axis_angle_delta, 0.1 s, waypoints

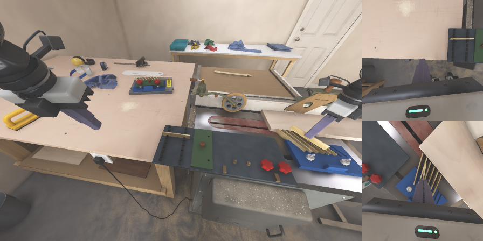R 465 -526 996, 0 1 -100, 49 -87 -1, 3. L 408 260 1113, 31 0 -95, 0 -100 0, 0. Base. Head 0 44. Camera 152 0 1377, 72 0 -69, 0 -100 0

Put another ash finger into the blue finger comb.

right position: -0.2 -8.0 -0.1; rotation: -0.20 0.00 -0.98 3.0; gripper: 0.0
left position: 0.0 0.0 0.0; rotation: 0.75 0.24 0.62 0.4; gripper: 0.0
base: 0.0 0.0 0.0
head: 0.9 -0.2
